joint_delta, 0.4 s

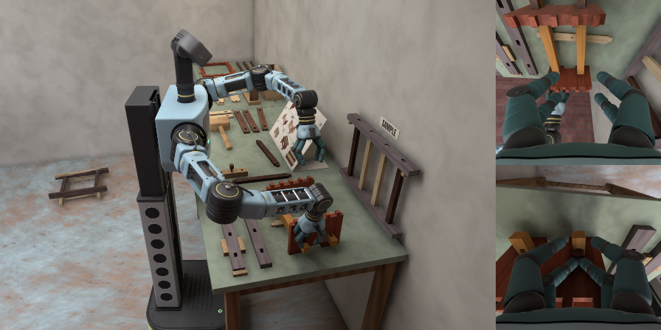R joints 76 67 -89 92 -83 76 6, 470 -329 94, -5 21 -98, -96 -28 -1, 34, tips 18 -25 131, 19 25 131, -19 8 131, -19 -8 131. L joints 104 9 -95 77 -73 70 83, 503 -93 273, 10 -33 -94, 96 28 1, 52, tips 19 34 131, 19 -34 131, -19 -35 131, -19 34 131. Torso joints 715. Base. Camera 253 -1308 1010, 1 85 -53, 100 -2 0

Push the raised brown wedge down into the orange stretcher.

R550519527507519578500503t500498500i500502500m500506500r500494500 L501502501504500500502501t500500500m500500500r500500500 B500500500
